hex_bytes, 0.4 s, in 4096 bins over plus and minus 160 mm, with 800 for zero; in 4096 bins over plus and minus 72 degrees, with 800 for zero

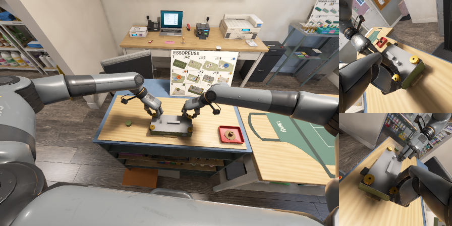R 115 560 398, 1 100 -1, -98 1 20, 17, tips 17 30 123, 25 64 124, 6 62 124, -14 43 56. L -88 561 409, 0 100 1, -95 0 32, 17, tips 17 -29 123, 25 -62 125, 6 -62 125, -14 -42 56. Base. Head 6 53. Camera 644, 0 80 60, 100 0 0

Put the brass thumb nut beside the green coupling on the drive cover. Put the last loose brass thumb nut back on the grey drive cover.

8188098057FA80EB19FA78008008008008008008008008008008008008078068057FF7FCB22FAA800800800800800800800800800800800800800800800800800
